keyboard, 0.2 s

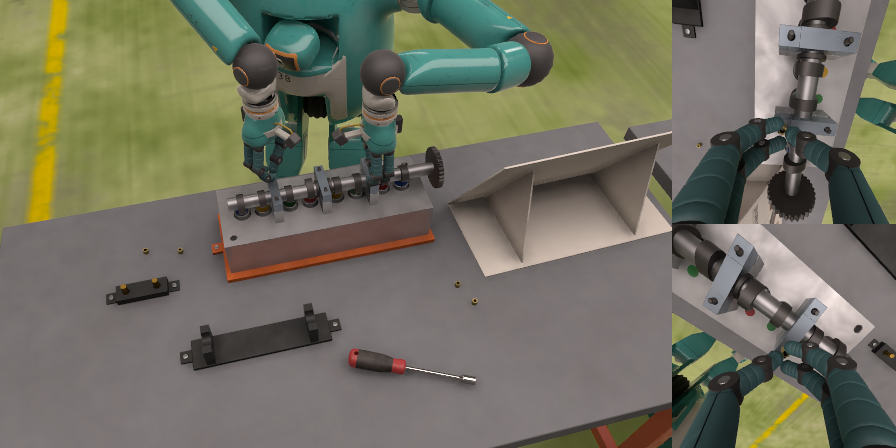R -134 815 783, 0 100 -1, -60 0 -80, 0, tips 0 -9 145, 12 9 147, -12 3 145. L 66 817 772, -1 100 2, -27 -2 96, 0, tips 0 10 145, 12 -9 146, -12 -4 145. Base. Camera 991, -1 78 62, 100 1 0

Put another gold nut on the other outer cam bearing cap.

R> d2 w1 e23 L> s2 e22
